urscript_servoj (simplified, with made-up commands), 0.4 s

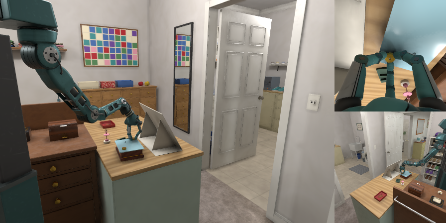R joints -1 30 68 -31 -75 -126, 591 -43 79, 0 1 -100, -63 78 1, 19, tips 0 -19 152, 15 9 152, -15 9 152. Torso joints 806. Base. Camera -422 -773 545, 88 41 -23, 43 -90 1
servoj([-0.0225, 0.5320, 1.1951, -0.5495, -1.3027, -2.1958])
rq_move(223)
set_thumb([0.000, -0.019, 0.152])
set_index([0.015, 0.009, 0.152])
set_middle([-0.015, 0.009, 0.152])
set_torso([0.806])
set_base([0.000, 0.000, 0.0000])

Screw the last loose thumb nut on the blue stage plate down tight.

servoj([-0.0530, 0.7004, 0.8833, -0.6955, -1.5790, -1.5875])
rq_move(248)
set_thumb([0.000, -0.008, 0.148])
set_index([0.003, 0.001, 0.146])
set_middle([-0.002, 0.002, 0.146])
set_base([0.000, 0.000, 0.0001])
